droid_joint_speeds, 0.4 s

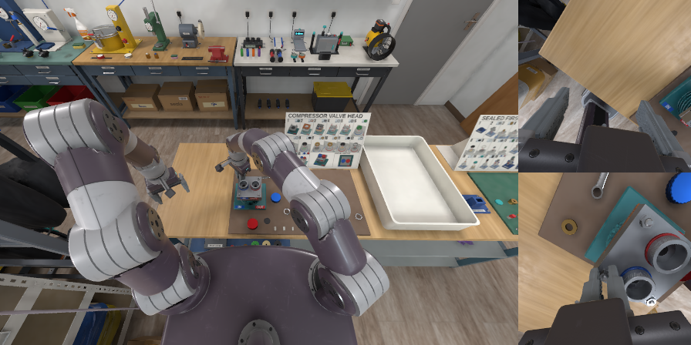R joints -32 57 19 57 1 47 78, 501 87 129, -1 1 -100, -72 -69 0, 12. L joints 25 14 30 108 0 27 4, 364 332 216, 1 0 -100, 49 -87 0, 94. Torso joints 856. Base. Head 0 55. Camera 16 2 861, 57 0 -82, 0 -100 0

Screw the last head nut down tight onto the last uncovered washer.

[0.00, 0.00, 0.00, 0.00, 0.00, -0.01, 1.22, 0.92, 0.00, 0.00, 0.00, 0.00, 0.00, 0.00, 0.00, 0.00, 0.000, 0.000, 0.000, 0.000, 0.00, 0.00]
